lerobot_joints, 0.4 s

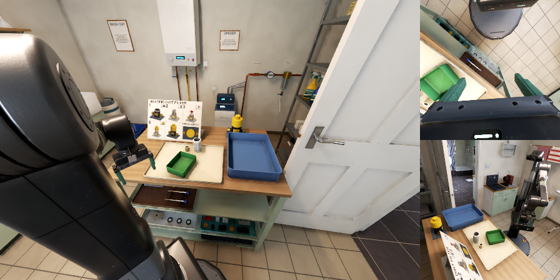R joints 5 9 103 0 68 -5, 388 -96 178, 0 0 -100, 0 100 0, 110. Torso joints 391. Base. Camera -103 -58 629, 61 -54 -58, -66 -75 0
{"j1.pos": 5.3, "j2.pos": 9.3, "j3.pos": 102.8, "j4.pos": 0.0, "j5.pos": 67.9, "j6.pos": -5.3, "grip.pos": 100, "t1.pos": 391.0, "forward.pos": 0.0, "left.pos": 0.0, "turn_left.pos": 0.0}

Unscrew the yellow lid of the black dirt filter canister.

{"j1.pos": 5.3, "j2.pos": 9.2, "j3.pos": 102.7, "j4.pos": 0.0, "j5.pos": 68.1, "j6.pos": -5.3, "grip.pos": 100, "t1.pos": 433.8, "forward.pos": 0.0, "left.pos": 0.0, "turn_left.pos": 0.0}
